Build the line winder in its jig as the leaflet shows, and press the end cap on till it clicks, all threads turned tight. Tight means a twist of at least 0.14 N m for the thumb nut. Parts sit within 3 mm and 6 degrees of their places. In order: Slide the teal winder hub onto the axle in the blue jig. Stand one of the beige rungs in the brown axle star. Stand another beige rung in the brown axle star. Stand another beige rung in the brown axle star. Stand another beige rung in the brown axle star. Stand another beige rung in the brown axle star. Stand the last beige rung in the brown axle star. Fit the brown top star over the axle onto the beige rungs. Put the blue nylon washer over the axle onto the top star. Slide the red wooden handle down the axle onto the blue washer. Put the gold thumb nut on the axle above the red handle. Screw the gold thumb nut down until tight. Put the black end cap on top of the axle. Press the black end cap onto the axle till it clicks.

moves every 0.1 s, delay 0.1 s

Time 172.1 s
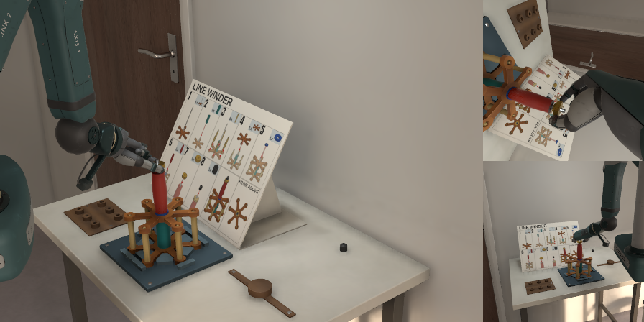C524 R452644573575559529464500593019t515523625i515571625m507543574e419522520

R500501500
hold
hold
hold
hold
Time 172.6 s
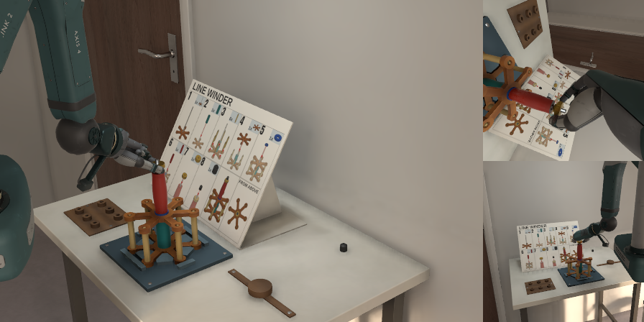C524 R452644573575559529464500593019t515523625i515571625m507543574e419523520

R500499500500501501500t500506500i500496500
R501499500499501502500
R501499500499502503500t500506500i500496500
R501499501498504507500t500500499i500496500
R504497503495513522500t500503499i500498500
R506495505493525537500t500508498i500495499m500501499
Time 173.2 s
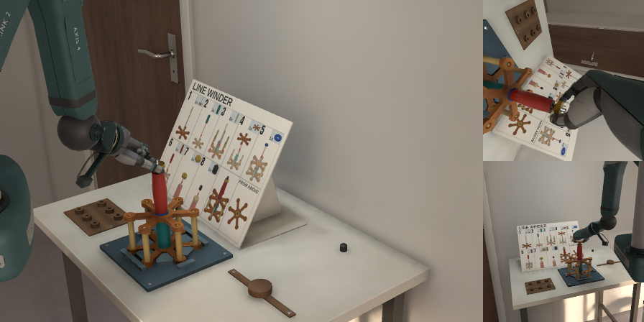C524 R452644573571566524469500595015t515525625i515567626m507543574e418519516

R507493504496534544500t501513497i501492497m500500497
R506495503501540542500i501491497
R507497502507544537500m500500497
R506497499511546533500i501491498m500500497
R506499496516547530500m500500497
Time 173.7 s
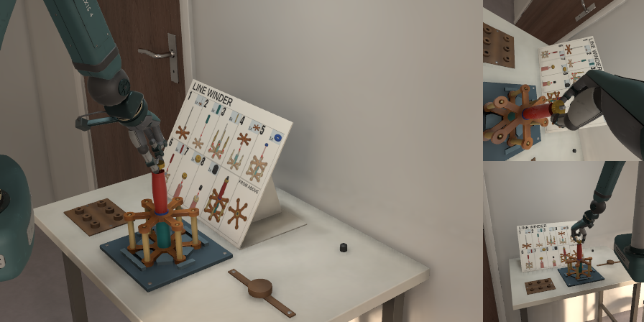C524 R454644574514599497534499594013t514527624i516566625m507543570e418515509

R505500495521547527500m500500497
R504501493527546524500
R502502492533543521500t503511498m500500497
R501505492539538518500
R500506491542532515500m500500497
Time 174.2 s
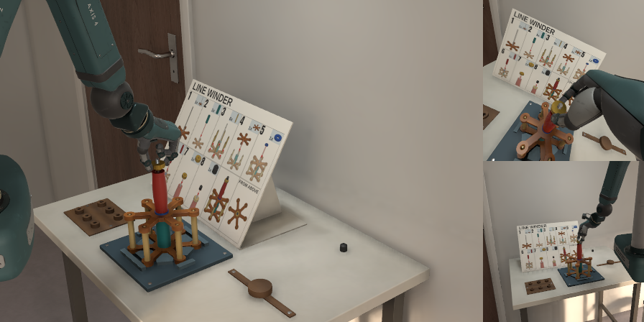C524 R454644573481588544591499541012t514527624i515567625m507543566e423518511

R500504493529519509500
R500502497512507503500
Rm500501499
hold
R501500500500500500500
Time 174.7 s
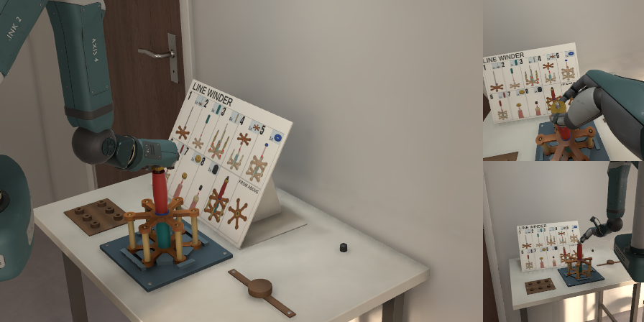C524 R454644572486566574598500518013t515527625i515567625m507544563e428524518

Rt502509498i501493498
R500499500498499500500t500503499i500498499
R500499501493496498500t500499500i500501500
R501497505478486493500t500497500i500503500
R502495508465475489500t500497500i500504500
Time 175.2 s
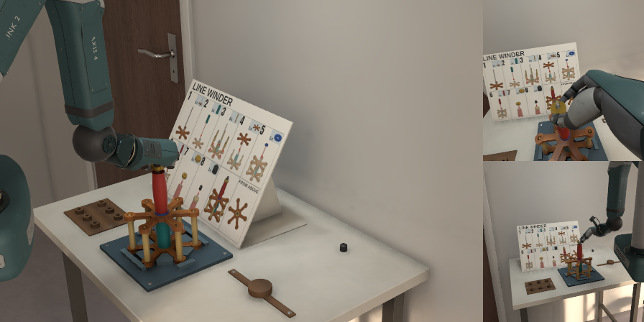C524 R454645572485572568597499522015t515525625i515567625m507544563e425521514

R500494508461466484500i500502500
R499495507464460481500
R498497506470456477500
R496499505476454475500
R494500503482454472500
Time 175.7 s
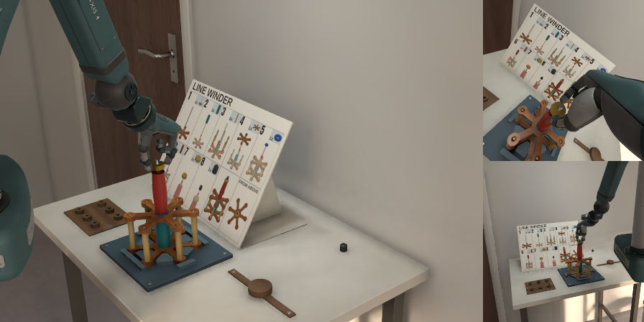C524 R454644574498600502556499583019t515523625i515570625m507544563e419515508

R493501502486454469500
R492502500491455465500m500499505
R491503498496458462500m500498507
R492505496502463457500m500499507
R493506495506470457500t501500500i500501501m499500506
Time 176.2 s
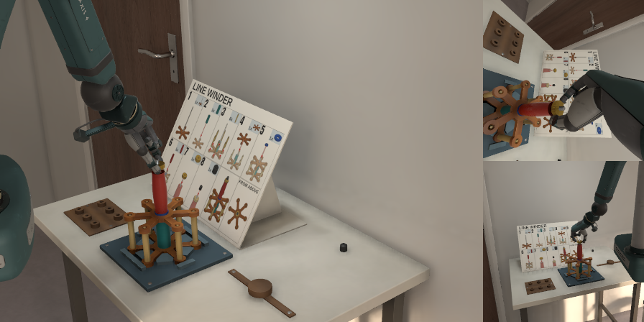C524 R453644574558581512482498598018t515523625i515570625m507543569e417517513

R495504496505482471500m499501504
R498501498502493488500m500500502
Rm500501502
hold
Rt500506500i500493500
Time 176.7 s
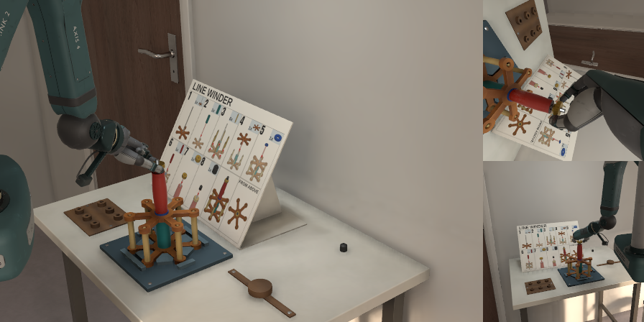C524 R452644573573563526466500594019t515523625i515571626m506543574e419521518

R501500501500501501500
R501500500500501502500i500492499
R500500500499502504500t500503499i500496499
R501499501498504508500t500507498i501492498m500500498
R504497503496514522500t501511497i502489497m500500497
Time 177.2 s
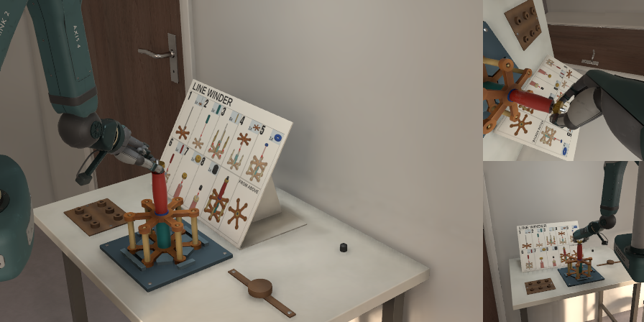C524 R452644573571566524468500595014t515526625i515566626m506544574e418520517

R506495504495526537500m500500497
R507495504498536543500i501490497m500500497
R508496503502542542500m500500497
R508497501508546538500m500500497
R507498499513548533500m500500497
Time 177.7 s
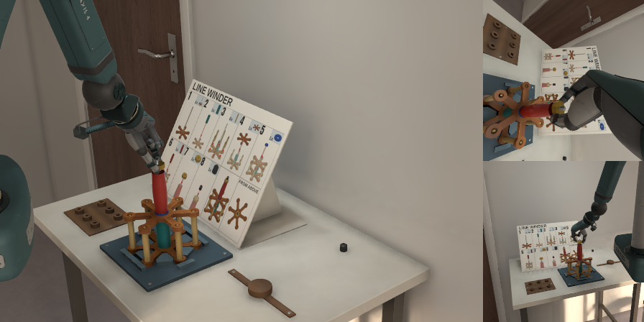C524 R453644574515599496532499595014t515526624i515565625m506544569e418515509

R506500496519548529500
R505501494524548526500m500500497
R503502492530546523500
R502503492536542520500t503511497m500500497
R500506491544536517500
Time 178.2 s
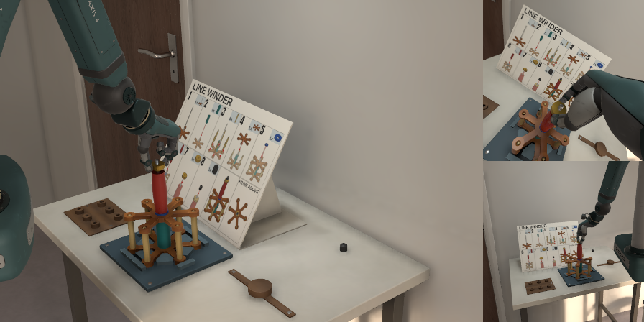C524 R454644573482591537588499547014t514526624i515565625m506544565e422517510

R499507491546529513500
R499505493532517508500m500501499
hold
hold
hold
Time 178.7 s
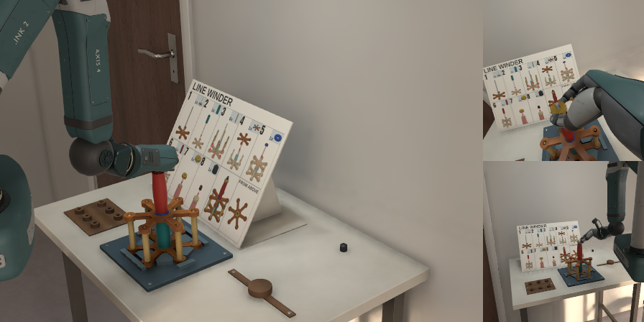C524 R454645572488558581599500514014t515526624i515565625m506545563e430529521

R500500500
Rt501508498i501493498
R500499500498499500500t500503500i500498500
R500499501492497499500t500499500i500501500
R501497505476488494500t500497500i500503500
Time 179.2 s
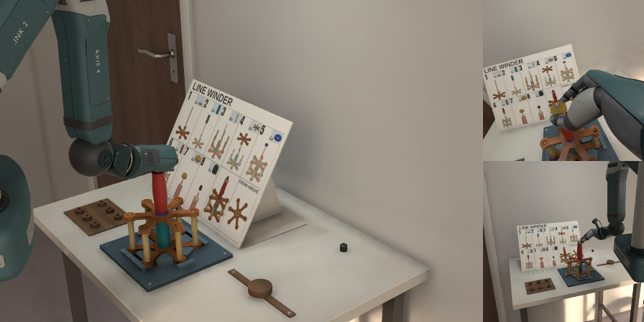C524 R454645572487561578599500516016t515525624i515566626m506545563e429527520

R502494507460476489500t500497500
R501492508456466484500i500502500
R499494507459459481500
R498498507466455477500i500502500m500500501
R496499506473452474500t500501500m500499505
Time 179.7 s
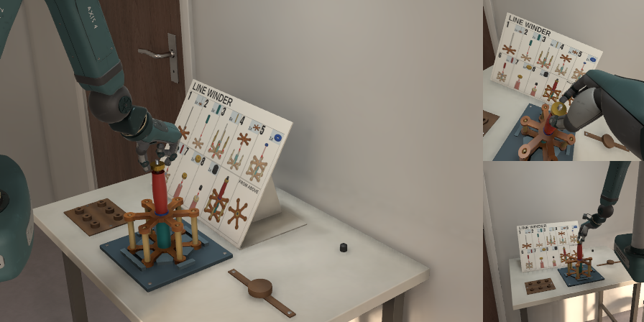C524 R454644574488598514572499569020t515522624i515569625m506545563e420515508

R494499504479451471500m500498507
R492500502484451468500m500499506
R492502500490453463500m500500504
R491505497496456459500
R492506495502461454500m500500502
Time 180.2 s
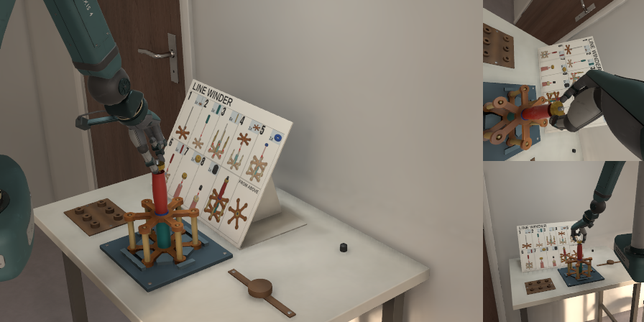C524 R453644574539592501502498600019t515523624i515571625m506544571e417516511

R493506495506468454500m500500502
R495504496506481469500m500500502
R498502498503493487500m500500502
R500500499
hold
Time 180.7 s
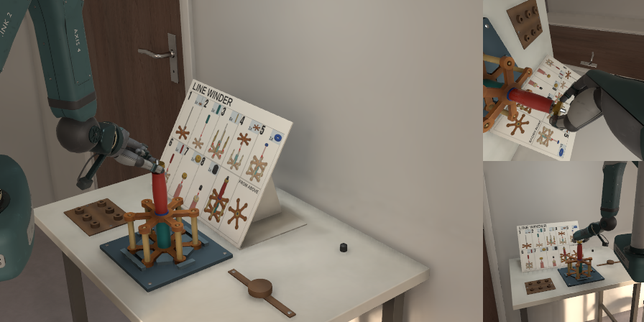C524 R452644573575560528465500594019t515523624i515571625m507543574e419522520

Rt500505500i500495500
R500500500500501501500
R500500500499501502500t500505500i500495500
R500500500499502504500t500501500i500499500
R501499501498504508500t501504499i501495499m500500499
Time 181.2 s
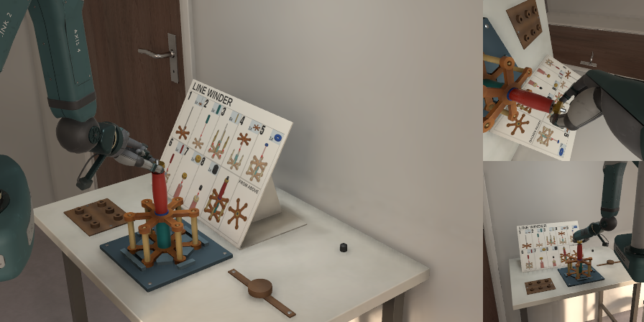C524 R452644573574562527465500594015t515526625i515567626m507543574e419522519

R504497503495513522500t501508498i501491498m500500497
R506495505493525537500t501511497i501489497
R507494504497535544500m500500497
R508495503501541542500t501511497i501490497m500500497
R508497502507545538500m500500497
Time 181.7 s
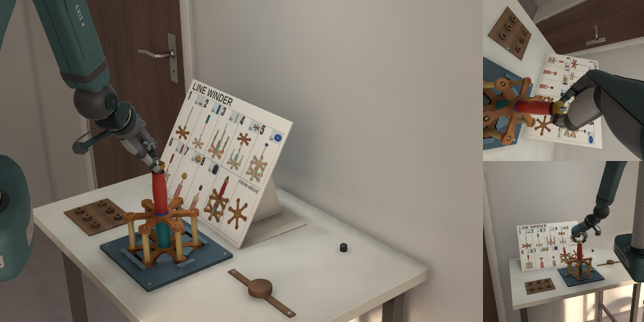C524 R453644574531595498512499599013t515526624i515565625m507544570e417515510

R507498499512547534500m500500497
R506499496518548530500t502511498m500500497
R505500495523548527500
R504501493528546524500t503512498m500500497
R502503491534542521500
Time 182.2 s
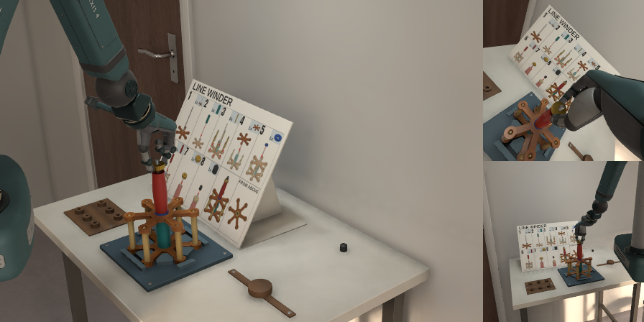C524 R454644573483595526582499557013t514526624i515565625m507544566e420516509

R500505491541538517500
R500506491544530514500m500501498
R500504494530518508500
R500502497513507503500
hold
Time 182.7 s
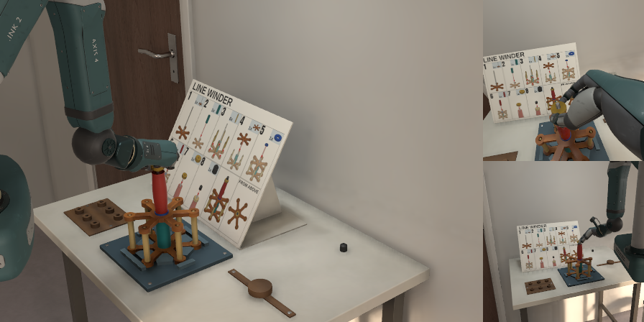C524 R454644572487563577599500516014t515526625i515565625m507545563e429526519

hold
hold
R500500500497499500500t501509498i501493498
R500499501492496499500t500503499i500498499
R501497504477487494500t500499500i500501500
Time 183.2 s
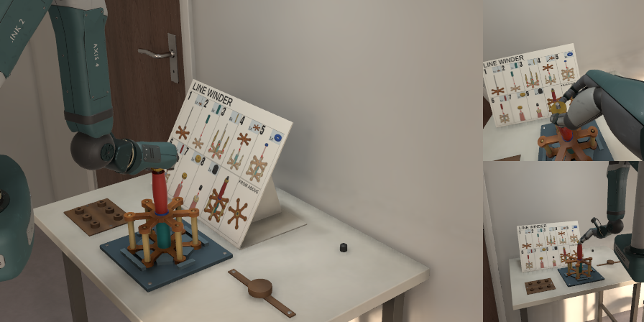C524 R454645572487564575598500517014t515526625i515566625m507545563e428525518

R502495507463475489500t500497500i500503500
R501494508459465484500t499497500i500504500
R499495508463459481500
R498497507469455477500i500501500
R496498505475453474500t500499500
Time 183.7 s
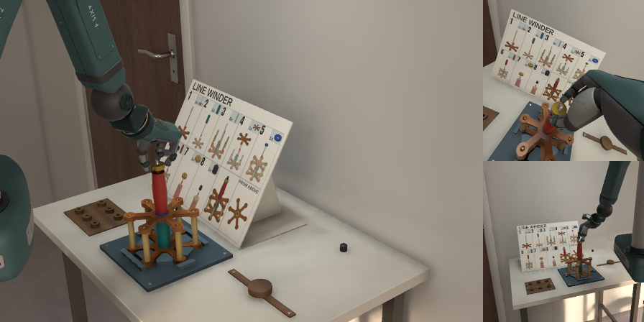C524 R454644574489599512570499571020t515522625i515570625m507545563e419515509

R494499503480452471500m500500502
R492501501485453469500
R492502500491455464500i500501501m500499505
R491504498496457460500t500501500m500499507
R492506496502462456500i500501500m500499507
